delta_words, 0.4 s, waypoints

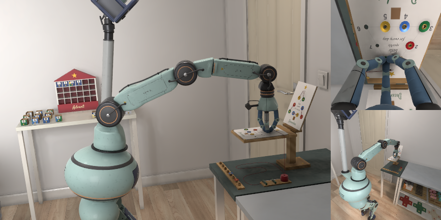R 419 522 1658, 1 100 0, 35 0 94, 4, tips 0 -9 146, 9 4 146, -9 5 147. Base. Camera 1517, -2 24 97, 100 7 0

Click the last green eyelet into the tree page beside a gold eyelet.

R right 1 down 10 tipleft 1 close 4t500508496i487493493m512493494 B500500500
